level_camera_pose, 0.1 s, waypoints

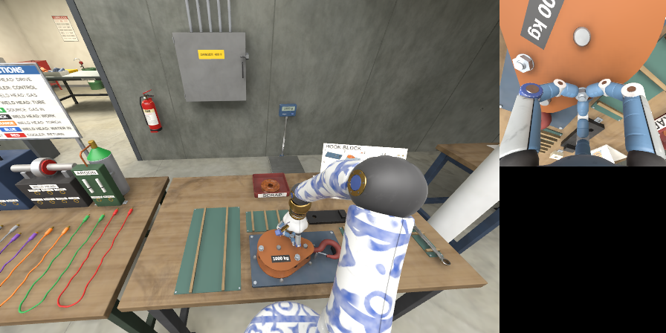R 171 680 424, 0 100 0, -13 0 99, 14, tips 0 -16 133, 13 7 133, -13 8 133. Base. Camera 745, 0 60 80, 100 0 0
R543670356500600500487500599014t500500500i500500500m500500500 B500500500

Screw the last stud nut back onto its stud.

R543670356500600500523500597000t500516488i479490482m520488482
